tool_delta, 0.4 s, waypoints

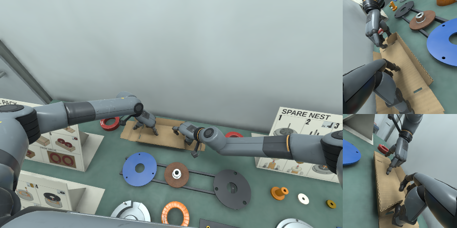R 53 684 387, -14 98 17, -66 -22 72, 22, tips 16 19 108, 26 73 109, 6 44 75, -13 40 67. L -135 691 435, -23 97 6, -97 -23 7, 72, tips 17 13 122, 29 -107 123, 6 -44 75, -13 -40 67. Base. Head 6 52. Camera 719, 0 79 62, 100 0 0

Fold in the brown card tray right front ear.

R511508505500503490501t501500499i500500500m500500500r500500500 L500505514494500500485t500500499i499506501m500500500r500500500 B500500499 E499499
